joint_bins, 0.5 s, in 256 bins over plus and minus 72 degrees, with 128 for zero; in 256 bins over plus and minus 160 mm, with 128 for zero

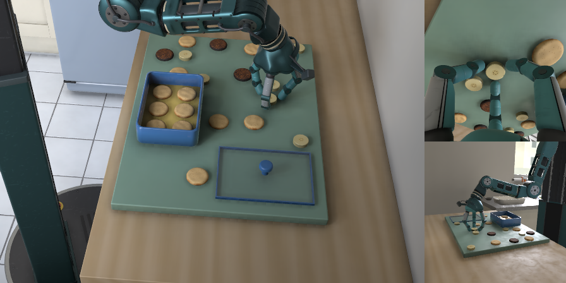R joints 33 9 95 17 -69 154, 445 -198 941, -1 0 -100, -99 13 1, 40, tips 0 -28 152, 24 14 152, -25 14 153. Torso joints 836. Base. Camera -48 -1098 1829, 26 65 -72, 94 -33 4

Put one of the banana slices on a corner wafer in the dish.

128 128 128 128 128 128 47 128 134 128 124 126 128 134 125 128 128 128 128 128
